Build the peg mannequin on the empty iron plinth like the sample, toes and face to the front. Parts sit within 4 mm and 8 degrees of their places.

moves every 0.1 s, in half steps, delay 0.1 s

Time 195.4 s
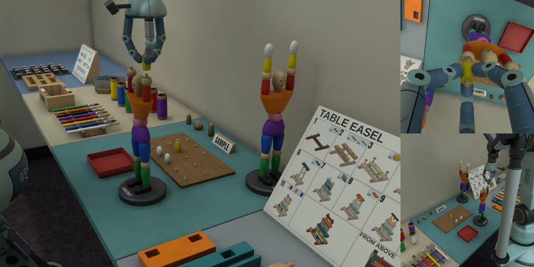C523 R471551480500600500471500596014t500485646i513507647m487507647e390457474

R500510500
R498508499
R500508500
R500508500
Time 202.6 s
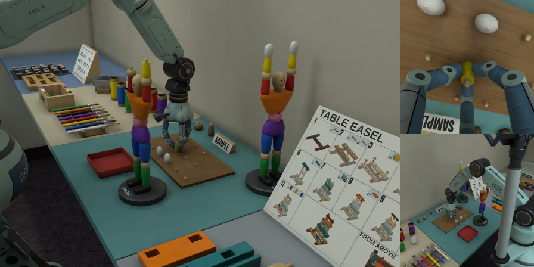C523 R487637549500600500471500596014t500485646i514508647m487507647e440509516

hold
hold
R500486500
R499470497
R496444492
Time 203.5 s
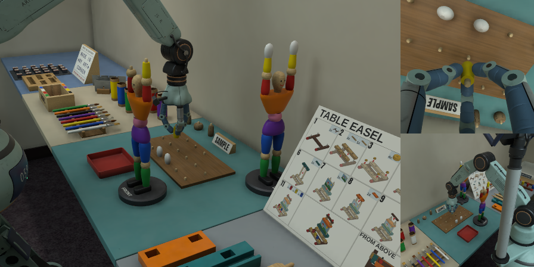C523 R485620546500600500471500596014t500485646i514508647m487507647e434496511

R476384455t500505498i492496496m508496496
R475384452
R474384450
R472386449
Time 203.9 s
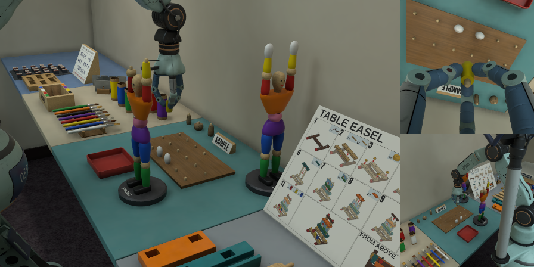C523 R480595537501600500471500596014t500485646i514508647m488507647e422478500

R472388447
R473388445
R472390443
R469392438
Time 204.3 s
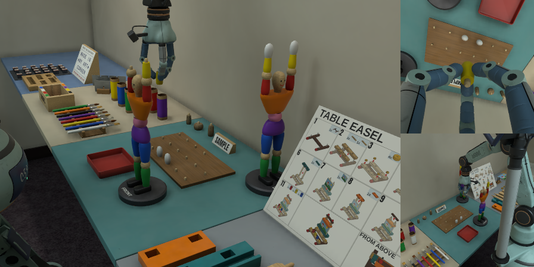C523 R474570525501600500471500596014t500485646i514508647m488507647e407465488

R466400433
R462414425
R460438420
R464478428
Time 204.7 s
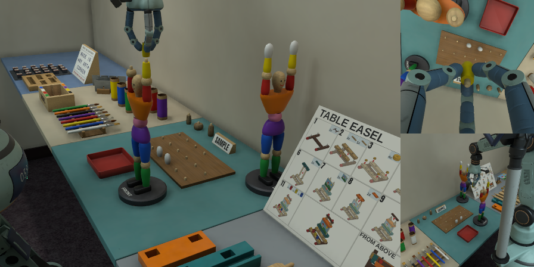C523 R466549511501600500470500596014t500485646i514508647m488507647e390458478

R471514445
R483528467
R494526486
R499516496
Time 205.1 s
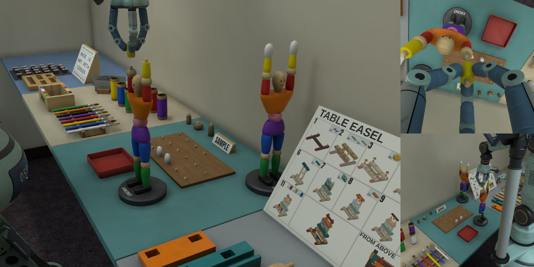C523 R460549499500600500470500596014t500485646i514508647m488507647e382456474

R500506500
hold
hold
hold
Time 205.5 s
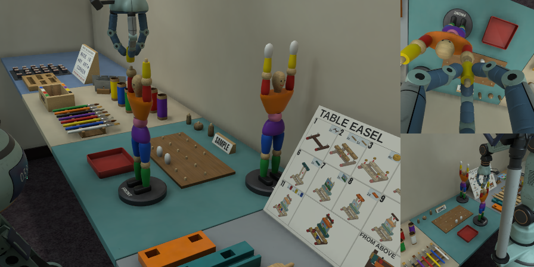C523 R459551498500600500470500596014t500485646i514508647m488507647e382456474

R501504498
R503506499
R502508501
R500510500
R500510500
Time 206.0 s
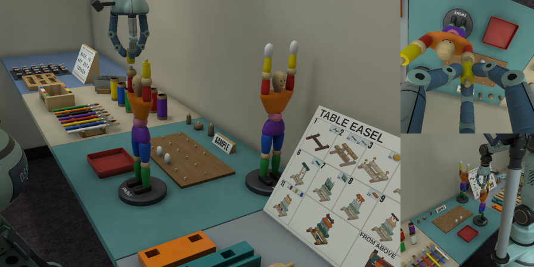C523 R460552498500600500471500596014t500485646i514508647m488507647e383456474

R500510500
R500508500
R500508500
R500508500
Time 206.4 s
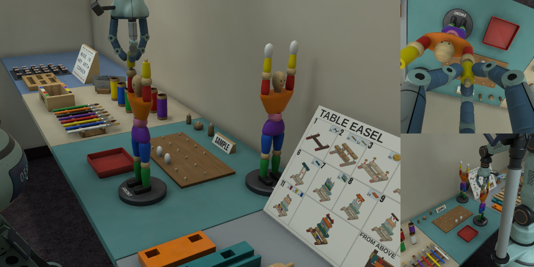C523 R460554498500600500470500596014t500485646i514508647m488507647e384456474

R500508500
hold
R500502500
hold
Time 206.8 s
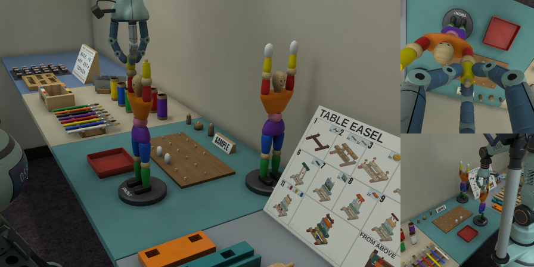C523 R460555498500600500470500596014t500485646i514508647m488507647e384456475

hold
Rt500504498i494498497m506496497
Rt500501499i498499499m502499499
Rt500499500i501501500m499501500
Rt500497500i503501500m497502500
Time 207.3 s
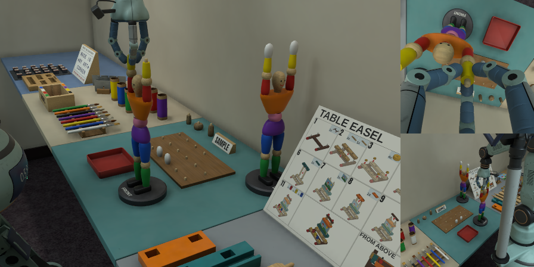C523 R460555498500600500471500596015t500484646i514508647m487507647e384456475

Rt500495500i504502500m496503500
Rt500494500i505503500m494504500
Rt500496500i503502500m496503500
hold
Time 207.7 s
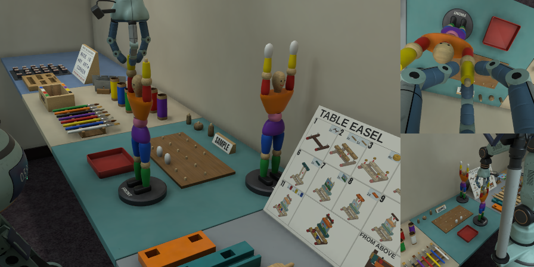C523 R460555498500600500471500596026t500479646i518510647m482510647e384456475

R500498500
R500494500
R500490500
R500478500
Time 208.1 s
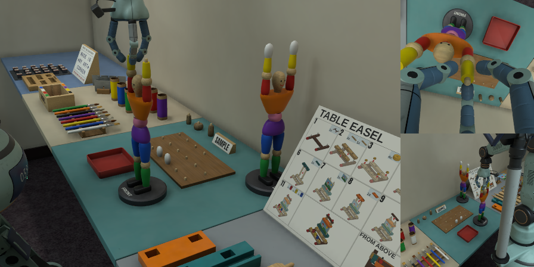C523 R460555498500600500471500596028t500478646i519511647m481511647e384456474

R500468500
R500466500
R500468500
R500480500
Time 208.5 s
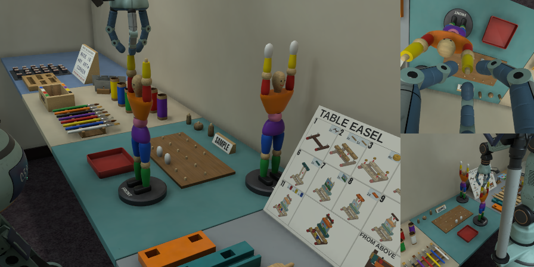C523 R460548498500600500471500596028t500478646i519511647m481511647e382456474

hold
hold
hold
R501484509t500491500i508505500m492504500
R506472523
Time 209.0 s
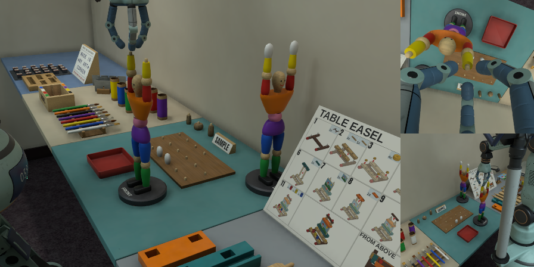C523 R460546498500600500470500596028t500478646i519511647m481511647e381456473

R510480547500496500500t500493500
R518504571500490500500
R522540584500484500500
R522574584502478501500
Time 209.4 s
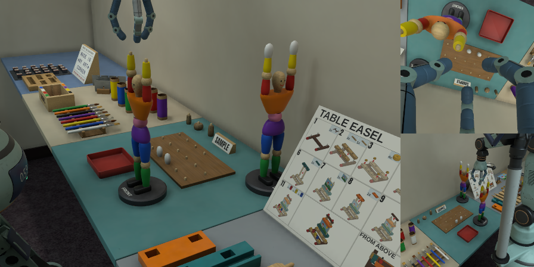C523 R462543508500600499467501594045t500469646i527515647m474515647e385456475

R520596576502474501500
R518608569502470501500
R517616560503468499500
R515618553503466499500
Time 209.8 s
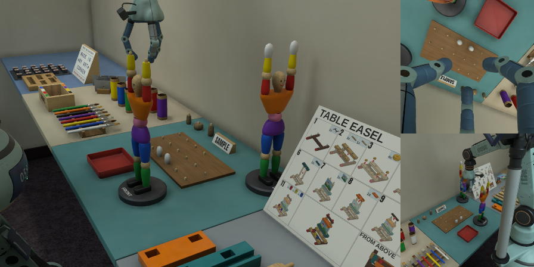C523 R467562525499600499450500587046t500469646i527516647m473515647e400461485

R514620544501466498500
R513622540501466498500
R512626535502466501500
R512626529502468501500
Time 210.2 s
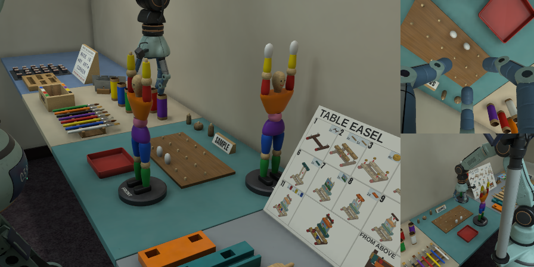C523 R470588535500600499430501571046t500469646i527516647m473515647e414471497

R512626523503472499500
R509622518503478499500
R505608510501484498500
R503590505501490498500
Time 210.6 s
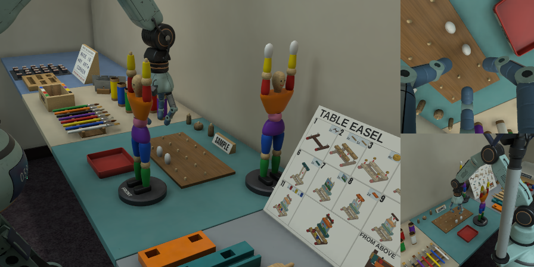C523 R472615541499600500417499555046t500469646i527516647m473515647e428486507

R501562503
R500536500
R500516500
hold
